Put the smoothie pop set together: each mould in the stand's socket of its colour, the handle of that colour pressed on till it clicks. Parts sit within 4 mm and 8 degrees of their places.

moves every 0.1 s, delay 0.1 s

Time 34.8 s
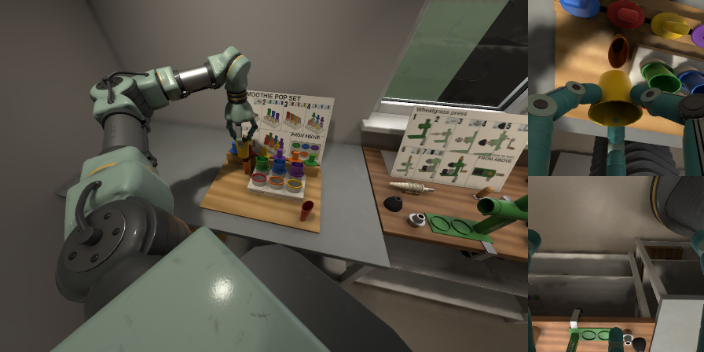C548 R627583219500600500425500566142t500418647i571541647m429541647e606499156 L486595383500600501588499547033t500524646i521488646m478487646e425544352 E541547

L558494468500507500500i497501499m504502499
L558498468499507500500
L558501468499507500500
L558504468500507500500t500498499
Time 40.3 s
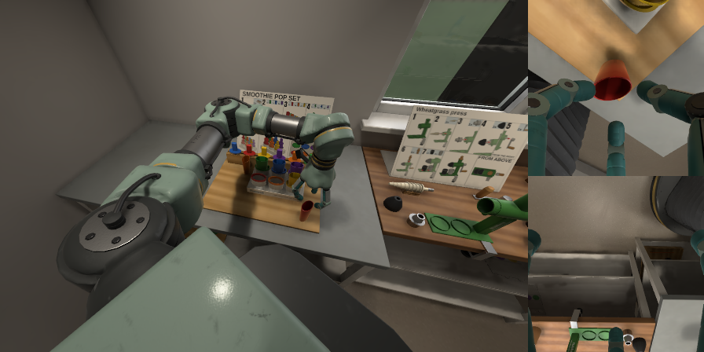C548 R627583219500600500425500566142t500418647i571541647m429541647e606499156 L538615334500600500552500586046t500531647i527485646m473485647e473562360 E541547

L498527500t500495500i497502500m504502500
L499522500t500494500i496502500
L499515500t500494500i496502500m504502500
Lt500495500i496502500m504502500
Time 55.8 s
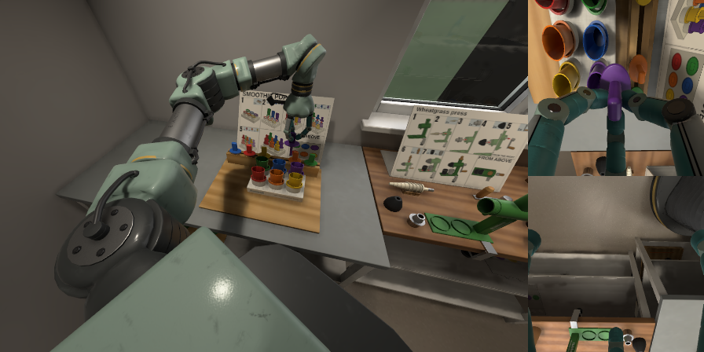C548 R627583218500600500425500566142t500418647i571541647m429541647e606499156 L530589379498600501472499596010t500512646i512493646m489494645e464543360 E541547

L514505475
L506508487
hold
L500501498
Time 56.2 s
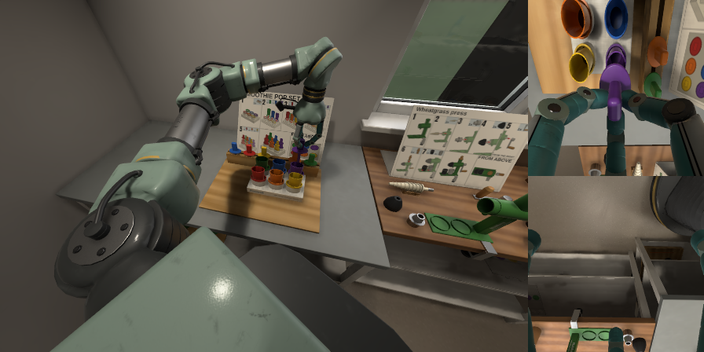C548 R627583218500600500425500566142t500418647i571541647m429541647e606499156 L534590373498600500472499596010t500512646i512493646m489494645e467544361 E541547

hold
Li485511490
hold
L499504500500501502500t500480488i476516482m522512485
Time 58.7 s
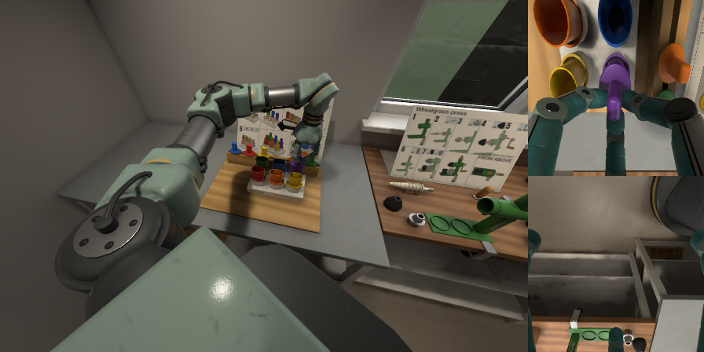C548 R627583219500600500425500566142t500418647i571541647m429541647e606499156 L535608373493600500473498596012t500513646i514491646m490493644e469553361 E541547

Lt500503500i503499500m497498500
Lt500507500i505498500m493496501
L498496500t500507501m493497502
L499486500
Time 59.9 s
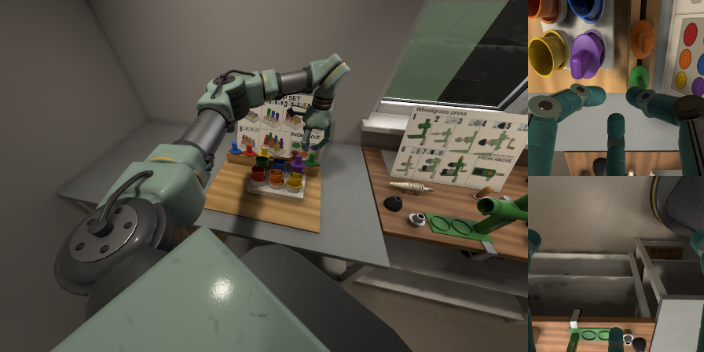C548 R627583219500600500425500566142t500418647i571541647m429541647e606499156 L546602384497600499472500596021t500519646i516491645m484491645e482549359 E541547

L519529517t500502501i502499501m498499501
L508520508t500502501i502499502
L502511503
hold
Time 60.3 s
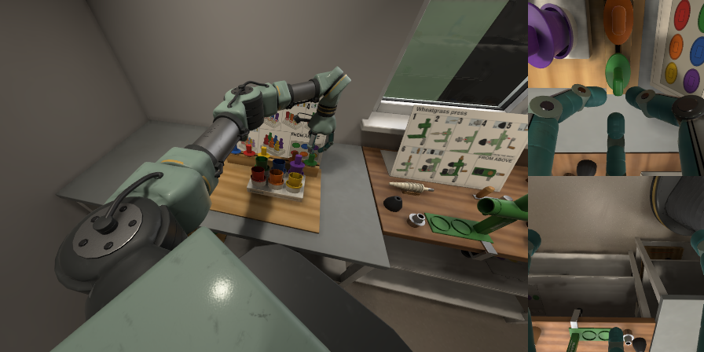C548 R627583218500600500425500566142t500418647i571541647m429541647e605499155 L551609388499600500472500596023t500520646i517490646m484491646e488553357 E541547

L499500500500500499500
hold
L499499499
L498504500
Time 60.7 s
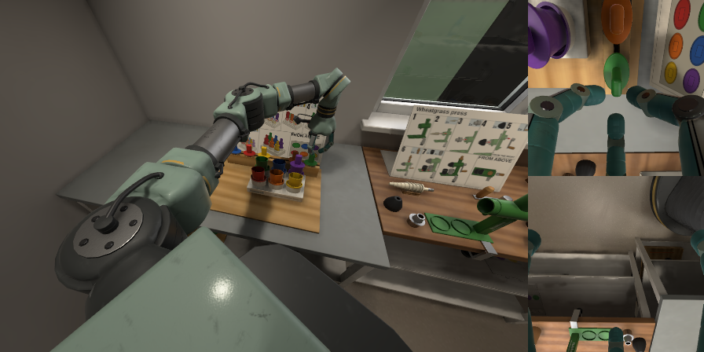C548 R627583218500600500425500566142t500418647i571541647m429541647e606499156 L552610388500600500472500596024t500520647i518490647m483490646e488554357 E541547

L498512501
L497519502e503517498
L498523502
L498521501t500495500i495503499m504502500
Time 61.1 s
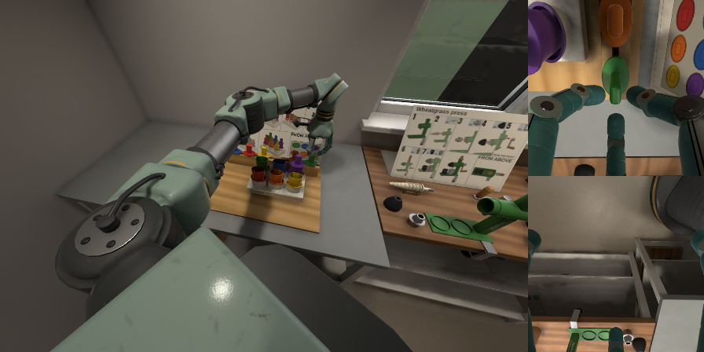C548 R627583218500600500425500566142t500418647i571541647m429541647e606499156 L551615389500600500472500596024t500520647i518490647m483490646e488558357 E541547

L499515500
L499509499t500495500i495503500m504502500
Lt500495500i496502500m504502500
L498494499t500495500i501500500m504502500
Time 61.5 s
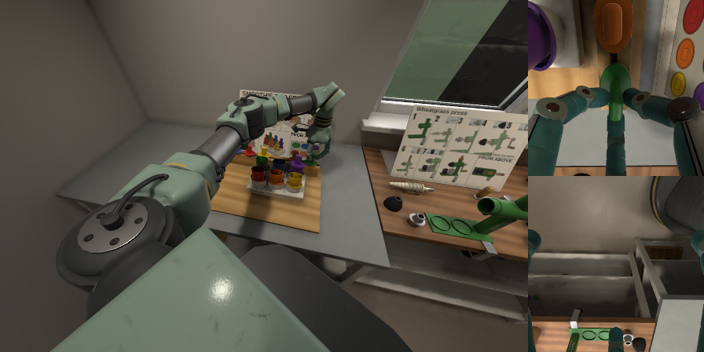C548 R627583218500600500425500566142t500418647i571541647m429541647e606499156 L552620389500600500472500596014t500515647i513492647m487492647e488560357 E541547

L498481499t500499499i498501499m501501499
L498464499t500495497i491505496m507504496
L499448499t500490494i484509491m512507492
L493441498t500487493i482511489m515509491
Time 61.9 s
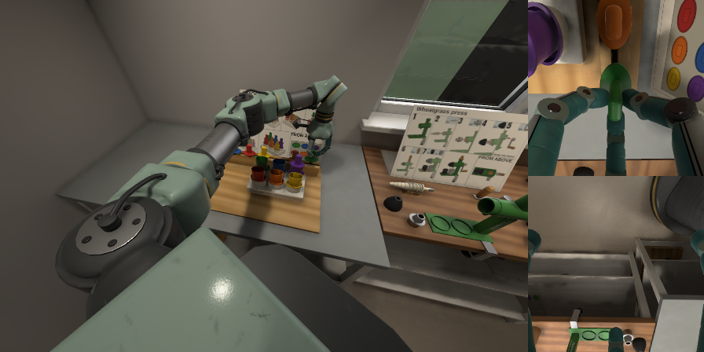C548 R627583218500600500425500566142t500418647i571541647m429541647e605499155 L551610389500600500472500596011t500513646i512493646m489493646e488555357 E541547

L484443497i484510490m514508492
L469451495
L454460493500501501500m513507492
L442468492
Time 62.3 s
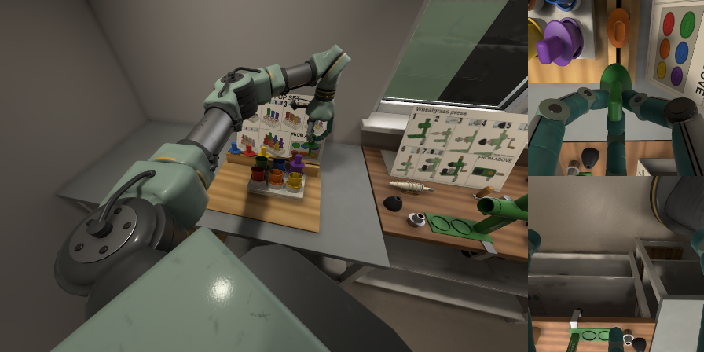C548 R627583218500600500425500566142t500418647i571541647m429541647e605499156 L545595388500600500472500596010t500513646i511493646m489494645e483546358 E541547

L436475491
L433481490
L432486489499500501500
L433492489
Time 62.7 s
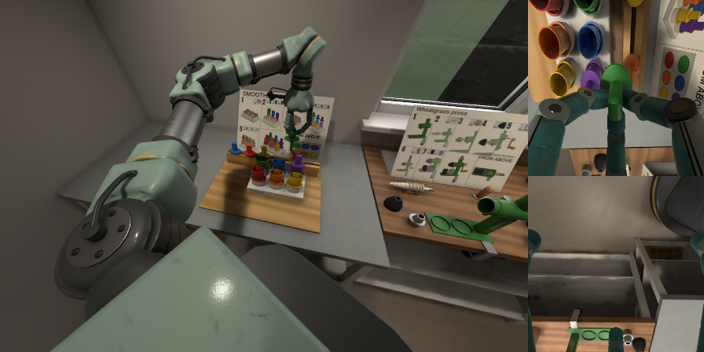C548 R627583218500600500425500566142t500418647i571541647m429541647e606499156 L522586385499600501472499596010t500513646i511493646m489494645e457541360 E541547

L435498489
L445506491500500501500i485511490m513506493
L460514493
L477516496
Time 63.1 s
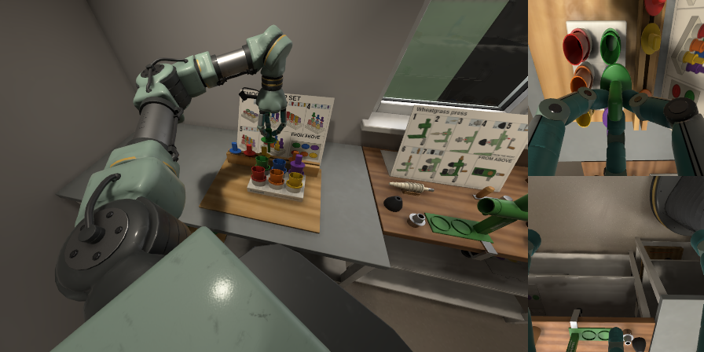C548 R627583219500600500425500566142t500418647i571541647m429541647e606499156 L503587382499600501472499596010t500513646i512493646m489494645e439543357 E541547

L490511498
hold
L499500499
hold
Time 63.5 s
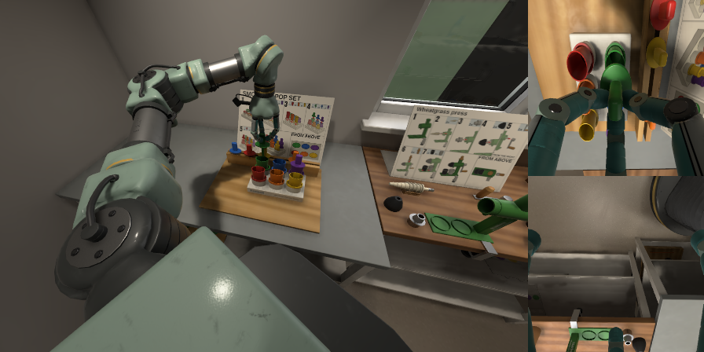C548 R627583219500600500425500566142t500418647i571541647m429541647e606499156 L501591381498600501472499596010t500513646i512493646m489494645e437544357 E541547

hold
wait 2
L500508499500499502500t500481489i476517482m522511485
L500517498499498504500t500472481i467522469m532517473
L500528498499498504500i466522468
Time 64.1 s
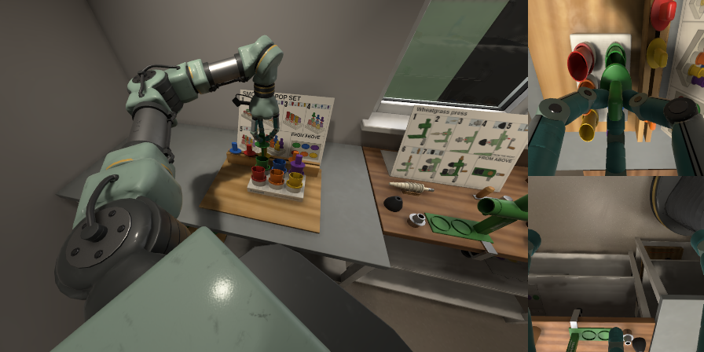C548 R627583219500600500425500566142t500418647i571541647m429541647e606499156 L501591381498600501472499596009t500513646i512493646m490494645e437544357 E541547

L499532499t500472481
L499531499
L499526499
L499519499
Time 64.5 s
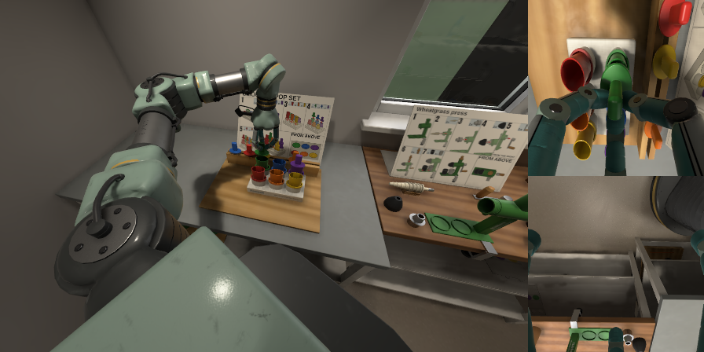C548 R627583219500600500425500566142t500418647i571541647m429541647e606499156 L500602381494600499470499596008t500512645i512494646m491494644e438550357 E541547

L499514499
L499511499
L499511499
L499511499
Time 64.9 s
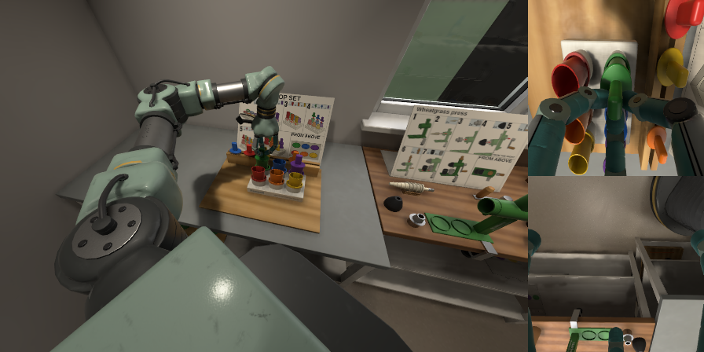C548 R627583219500600500425500566142t500418647i571541647m429541647e606499156 L501608381494600500470499596008t500512645i512494646m491494644e438552357 E541547

L499513499
hold
L498512500i466520469m530518472
hold
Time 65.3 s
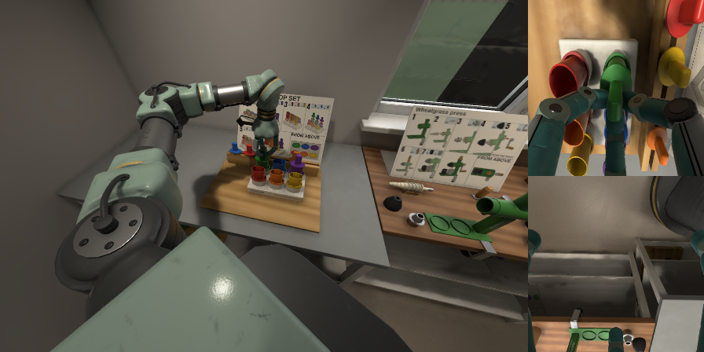C548 R627583219500600500425500566142t500418647i571541647m429541647e606499157 L501608382495600500470498595007t500511645i511494645m492494644e438553358 E541547

hold
hold
L497505499t500479487i472516479m524514481
L496500499t500493496i489506495m509505495
L496499500t500501500i500500501m499500500
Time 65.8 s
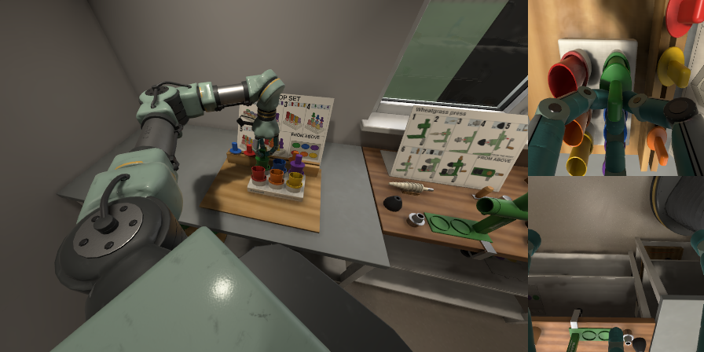C548 R627583219500600500425500566142t500418647i571541647m429541647e606499157 L501608382494600500470498596008t500512645i512493645m492494644e438553358 E541547

Lt500502500i501499500m499499500
L497499499t500502500i502499500m498499500
Lt500503500i503499499m497498500
Lt500506500i505498500m493497501
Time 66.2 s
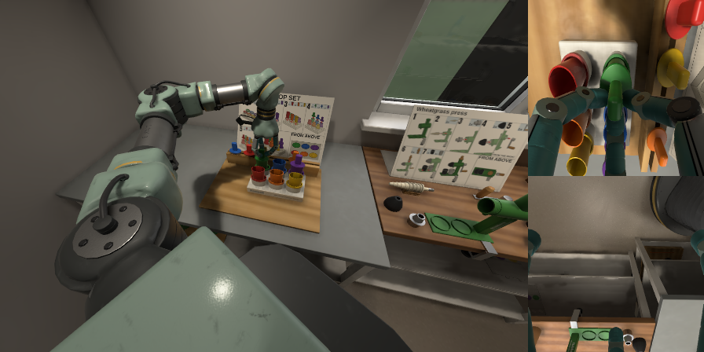C548 R627583219500600500425500566142t500418647i571541647m429541647e606499156 L500608381494600500471499596013t500515645i514492646m489493644e437552357 E541547

L499496499t500506501i505498500m493497502
L500487499
L499476500i502499501
L496467502m498499501
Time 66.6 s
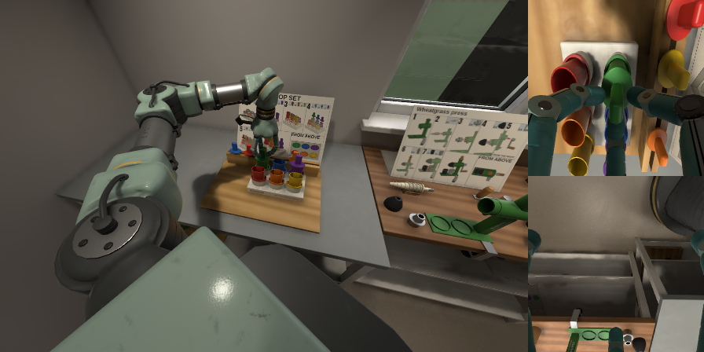C548 R627583219500600500425500566142t500418647i571541647m429541647e606499156 L500606381494600499470499595026t500521646i519490646m483490646e437551357 E541547

L491464506
L481470515500500499500
L472479524500500498500i499500500
L462492532t500496499i494503498m506503498
